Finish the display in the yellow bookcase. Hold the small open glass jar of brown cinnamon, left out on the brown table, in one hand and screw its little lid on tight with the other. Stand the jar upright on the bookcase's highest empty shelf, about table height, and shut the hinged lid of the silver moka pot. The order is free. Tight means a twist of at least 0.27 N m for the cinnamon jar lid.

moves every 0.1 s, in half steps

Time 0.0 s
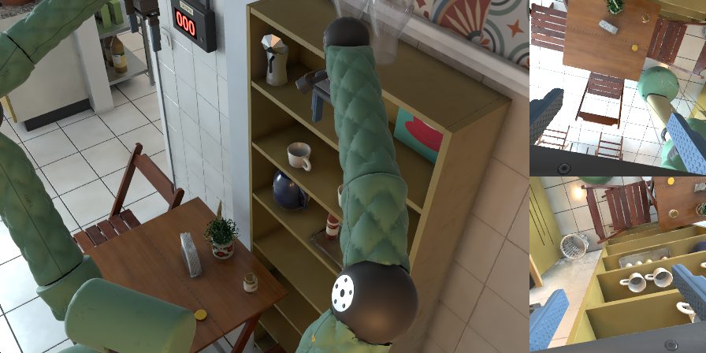C543 R539680483500600500439500579110e540658359 L424675570500600500561500421110e348669480

R500498494 L500496494500500500489
L504498494502500500500
L510500496504498498479e503512524
L520504497506496494500e495524536
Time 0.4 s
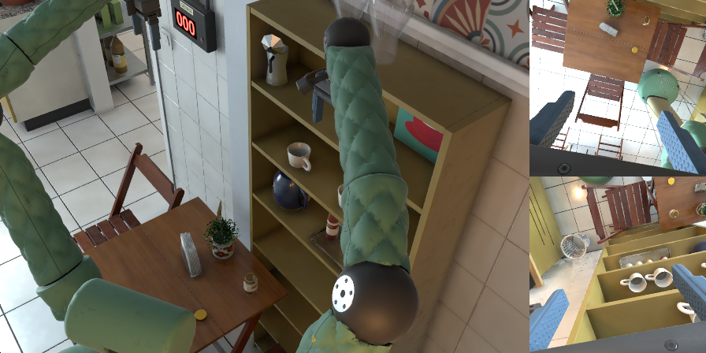C543 R539680482500600500439500579110e540658359 L425676570501600502562501421088e347670481

L528510501510496492489e489532544
L540514501516494488500e489530538
L552516503520490483489e485538544
L564518502521488479500e487536540
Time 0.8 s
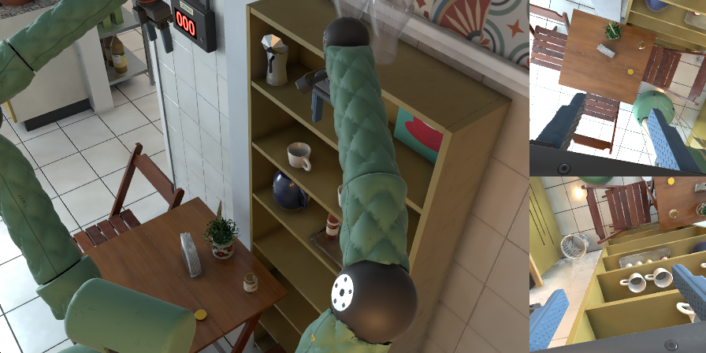C543 R539680483500600500439500579110e540658359 L435680572510599514566503425065e342677487

L574522502525488477489e493524528
L580524502527488477500e493526528
L582524504529486475489e493534540
L582526506529486475500e499526534
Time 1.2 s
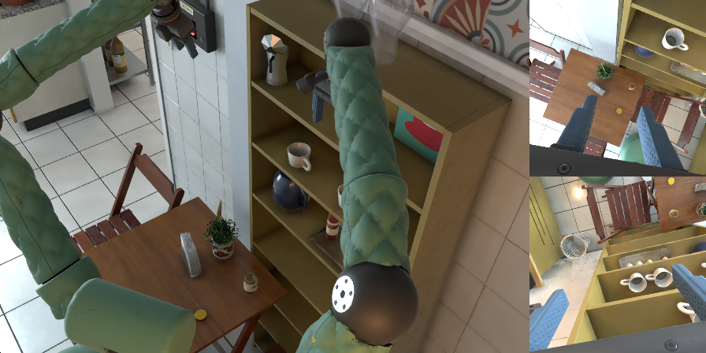C543 R539680482500600500439500579110e540658358 L450685574522592532573506432043e339682492

L580526508529488475489
L580526508529486475500
L580524506529486475489
L578522504529486475500
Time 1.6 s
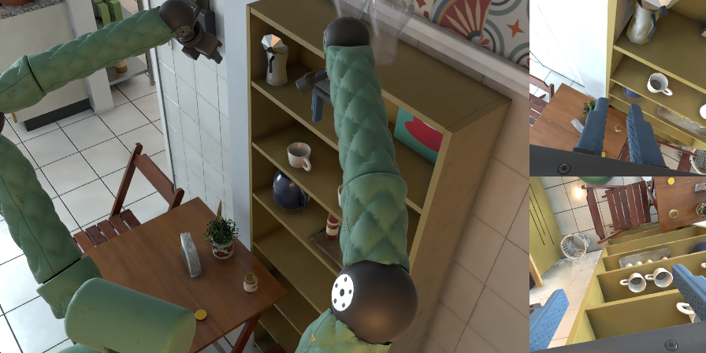C543 R539680483500600500439500579110e540658359 L469692577534576555582505443021e340683493

R500496492 L576520502529488475478e525500521
L572518502527488477500e529504531
L566520504523490479500e533500531
L554516505520492483500e531508537
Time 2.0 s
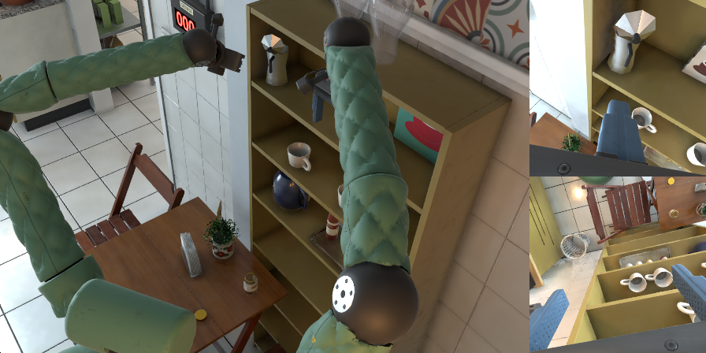C543 R539680482500600500439500579110e540658359 L484696578539559571587502451000e344681496

L542512503518492486500e527510535
L528506499512494490500
L518502494508498494500
L510496492506498496500
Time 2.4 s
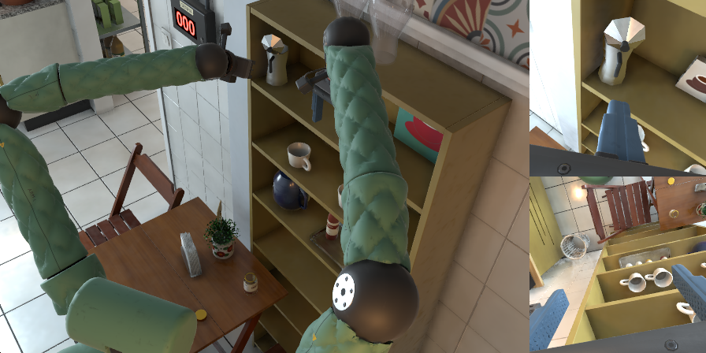C543 R539680483500600500439500579110e540658359 L490698579540551577589500454000e347682499

hold
L500496494
hold
hold
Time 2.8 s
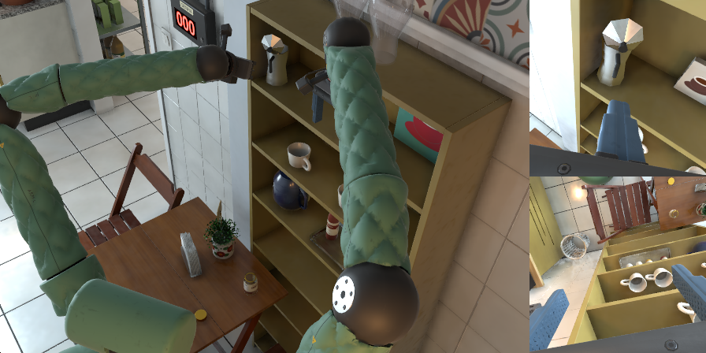C543 R539680482500600500439500579110e540658358 L490698578540550577589500454000e348681499

hold
hold
L498492492
hold
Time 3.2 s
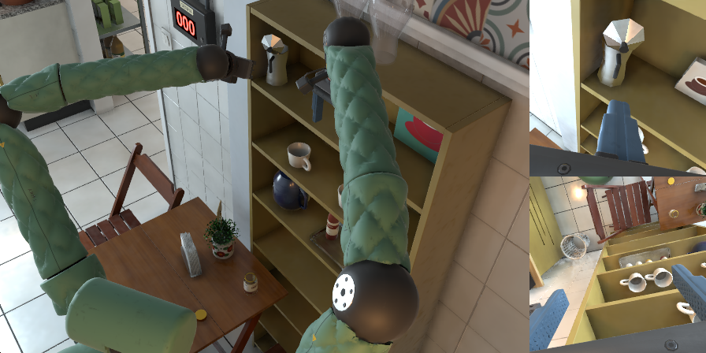C543 R539680483500600500439500579110e540658359 L490698579539550577589500454000e348681499

L498494492
hold
hold
L502500504504500498500
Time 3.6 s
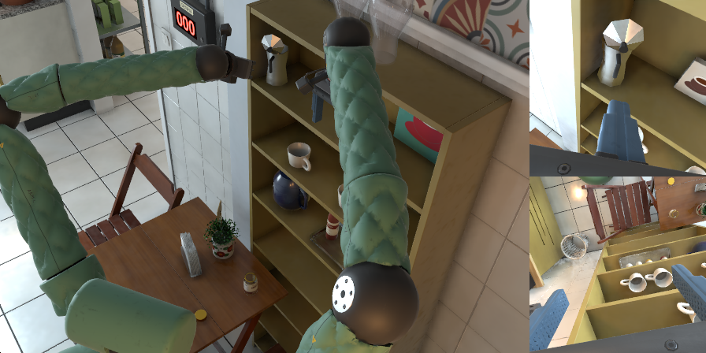C543 R539680482500600500439500579110e540658359 L490698579540550577589500454000e347681499

L506504512510500496500
L511510522520500491500
L517514528528500485500
L519516533532502483500
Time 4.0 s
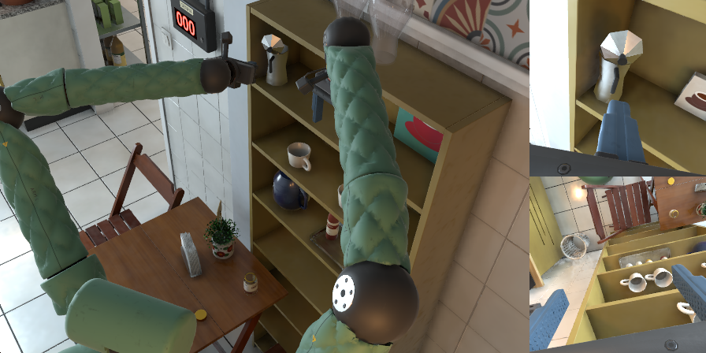C543 R539680482500600500439500579110e540658359 L493701585543534584589500454000e348684501

L519516535534502483500
L519518537534500483500
L521518535534500483500
L521514535528500485500
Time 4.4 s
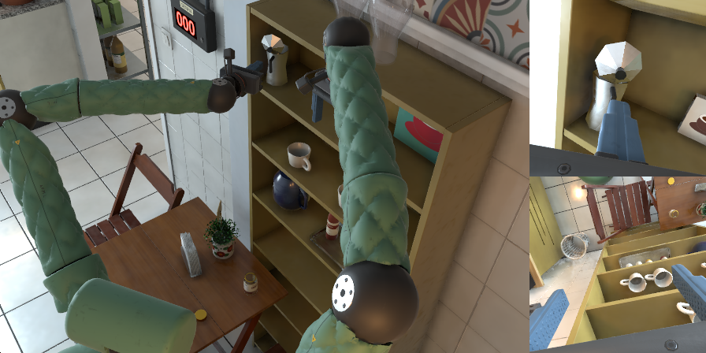C543 R539680483500600500439500579110e540658359 L498705594546508589589500454000e349693512

L521510535520500489500
L519500533512500494500
L515492528
L511482520e530494511
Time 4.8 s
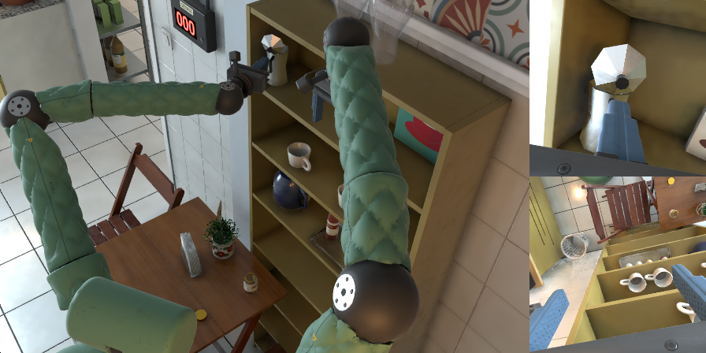C543 R539680483500600500439500579110e540658358 L502706602546500589589500454000e353698519

L508476514e528488505
L506474510e526488503
L504474510
L504476512
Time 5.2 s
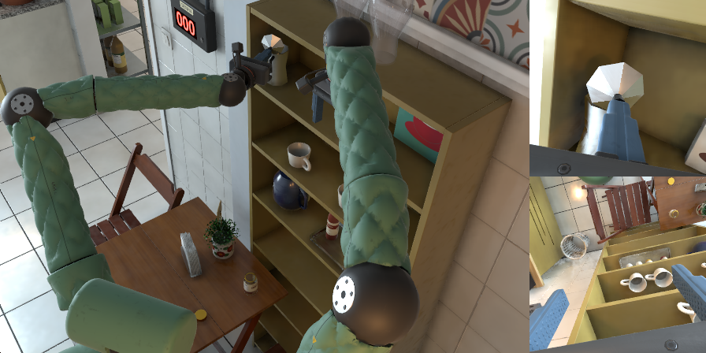C543 R539680482500600500439500579110e540658358 L503702605546500589589500454000e356695518

L504476514
L506478514
L506478512
L508480512
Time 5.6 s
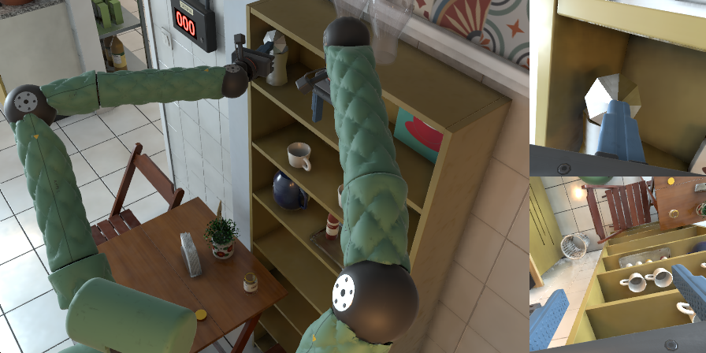C543 R539680483500600500439500579110e540658358 L505698609546500589589500454000e359693518

L508482512
L506484516
L506488516
L506492518
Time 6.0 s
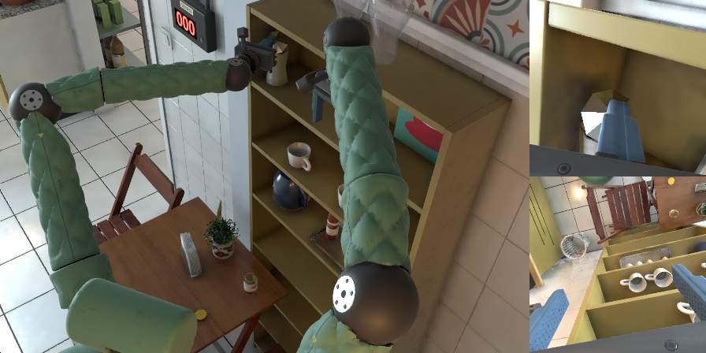C543 R539680482500600500439500579110e540658358 L507696613546500589589500454000e362692518

L506496516
L504496510
L504496504
hold
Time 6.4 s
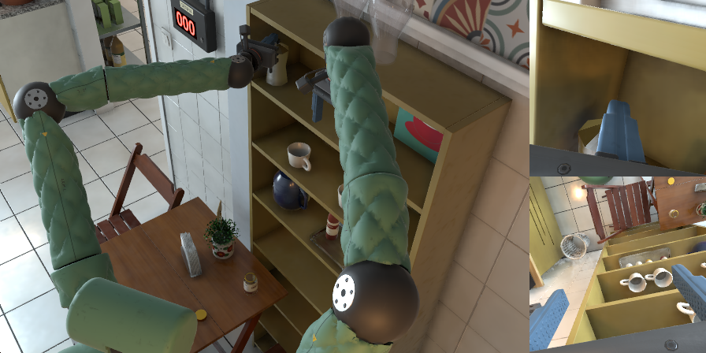C543 R539680483500600500439500579110e540658358 L508696617546500589589500454000e364692519

hold
L498494494
hold
hold
hold
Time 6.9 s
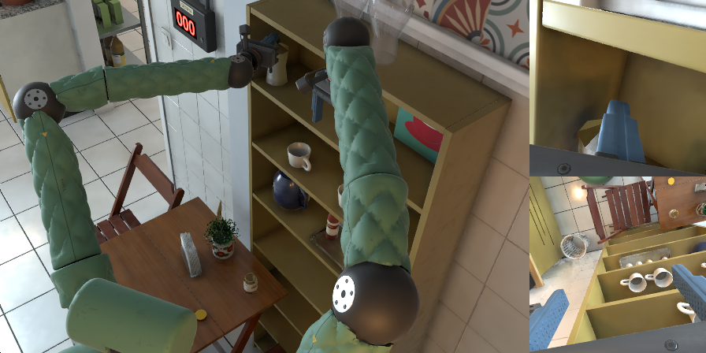C543 R539680482500600500439500579110e540658358 L508696616546500589589500454000e364692520

L500496494
hold
hold
hold
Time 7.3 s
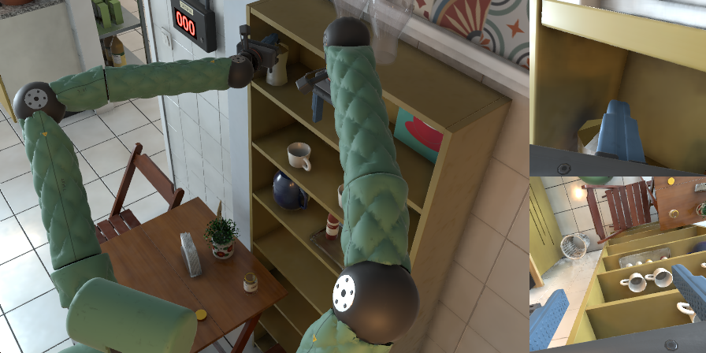C543 R539680482500600500439500579110e540658358 L508696616546500589589500454000e364692519

R496506496502502502500 L496494486
R494518498502504504500 L491494480
R490534502504508508500 L485494468e496498496
R486550506504512512500e518514518 L477492457
